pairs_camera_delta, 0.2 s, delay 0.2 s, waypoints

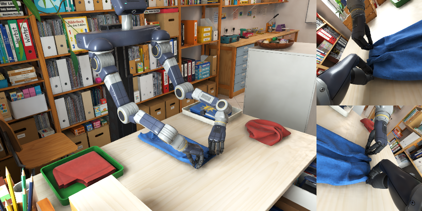R 171 274 1144, 14 91 40, 93 -25 25, 0, tips 12 44 125, 18 54 125, 4 55 126, -13 47 122, -27 49 109. L 274 234 1224, 0 95 31, 46 -28 84, 0, tips 14 -38 125, 22 -50 126, 6 -50 127, -13 -47 122, -28 -49 109. Base. Camera 717, -5 -92 -38

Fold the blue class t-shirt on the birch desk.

R: position x=-13 y=-34 z=-3 rotation rx=+0.0 ry=-0.1 rz=+0.2 grip=+1 thumb thumb_x=+7 thumb_y=+34 thumb_z=-17 index index_x=+2 index_y=-17 index_z=-7 middle middle_x=+1 middle_y=-12 middle_z=-5 ring ring_x=+0 ring_y=+1 ring_z=-1 little little_x=+0 little_y=+1 little_z=+0 | L: position x=-10 y=-34 z=-1 rotation rx=+0.2 ry=-0.1 rz=+0.1 thumb thumb_x=+5 thumb_y=-37 thumb_z=-18 index index_x=-4 index_y=+20 index_z=-10 middle middle_x=-1 middle_y=+13 middle_z=-7 ring ring_x=+0 ring_y=+0 ring_z=+0 little little_x=+0 little_y=+0 little_z=+0 | base forward=-1 left=+0 turn_left=+0.0
